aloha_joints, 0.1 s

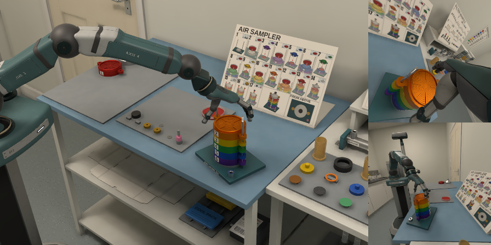R joints -30 52 62 29 -4, 701 378 170, 3 -3 -100, 84 54 1, 96, tips 15 -24 116, 21 119 116, 4 118 118. Torso joints 670. Base. Camera 1264 -856 1085, -42 71 -56, 88 47 -6
[-0.516, 0.901, 1.079, 0.509, -0.071, 1.00, 0.015, -0.024, 0.116, 0.021, 0.119, 0.116, 0.004, 0.118, 0.118, 0.670, 0.000, 0.000, 0.000]

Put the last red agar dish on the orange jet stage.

[-0.530, 0.854, 1.032, 0.603, -0.066, 1.00, 0.015, -0.017, 0.121, 0.021, 0.108, 0.123, 0.004, 0.106, 0.125, 0.670, 0.000, 0.000, 0.000]
